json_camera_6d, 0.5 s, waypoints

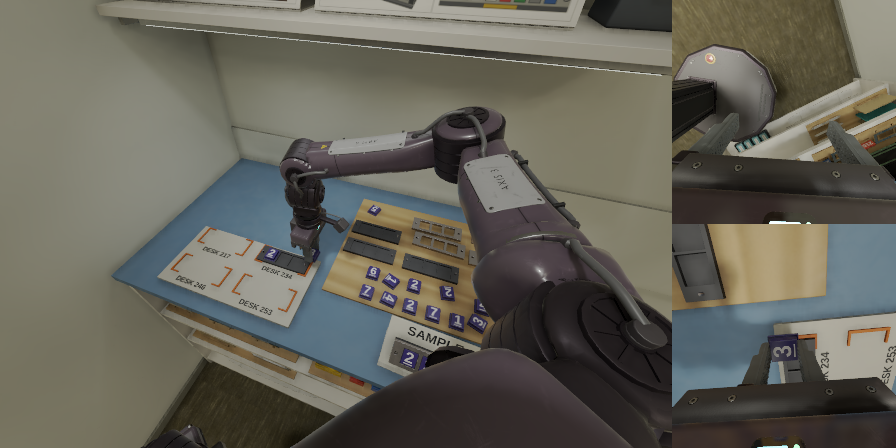R -65 76 727, 0 69 72, -36 67 -65, 32. L -207 420 444, -12 69 72, -62 -61 49, 110. Base. Head -34 46. Camera 641, 0 -69 -72
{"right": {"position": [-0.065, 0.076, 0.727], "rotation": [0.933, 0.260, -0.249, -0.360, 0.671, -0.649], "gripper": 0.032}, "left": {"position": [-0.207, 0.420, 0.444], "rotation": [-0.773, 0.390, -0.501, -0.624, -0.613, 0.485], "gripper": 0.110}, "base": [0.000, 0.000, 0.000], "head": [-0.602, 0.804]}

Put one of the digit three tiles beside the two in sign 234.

{"right": {"position": [-0.146, 0.074, 0.739], "rotation": [0.936, 0.256, -0.242, -0.352, 0.678, -0.645], "gripper": 0.000}, "left": {"position": [-0.207, 0.420, 0.443], "rotation": [-0.773, 0.390, -0.501, -0.624, -0.612, 0.486], "gripper": 0.110}, "base": [0.000, 0.000, 0.000], "head": [-0.602, 0.804]}
